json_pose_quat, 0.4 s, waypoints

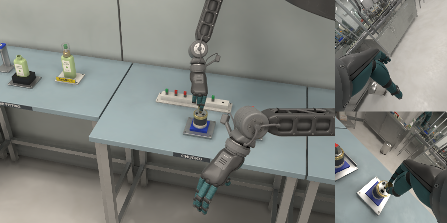R 181 -350 123, 2 -1 -100, 66 75 1, 7, tips 15 31 124, 15 62 125, 6 45 63, -10 43 55. L 599 95 292, 0 0 -100, -100 0 0, 96, tips 15 12 123, 21 -106 124, 4 -106 125, -13 -107 122. Base. Camera 1210 593 1171, -53 -59 -61, -74 67 0
{"right": {"position": [0.181, -0.350, 0.123], "rotation": [0.009, 0.353, 0.936, 0.000], "gripper": 0.007, "thumb": [0.015, 0.031, 0.124], "index": [0.015, 0.062, 0.125], "middle": [0.006, 0.045, 0.063], "ring": [-0.010, 0.043, 0.055]}, "left": {"position": [0.599, 0.095, 0.292], "rotation": [0.000, 0.707, -0.707, 0.000], "gripper": 0.096, "thumb": [0.015, 0.012, 0.123], "index": [0.021, -0.106, 0.124], "middle": [0.004, -0.106, 0.125], "ring": [-0.013, -0.107, 0.122]}, "base": [0.000, 0.000, 0.000]}

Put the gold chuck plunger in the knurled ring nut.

{"right": {"position": [0.181, -0.349, 0.116], "gripper": 0.000, "thumb": [0.016, 0.045, 0.120], "index": [0.017, 0.049, 0.121], "ring": [-0.010, 0.043, 0.056]}}
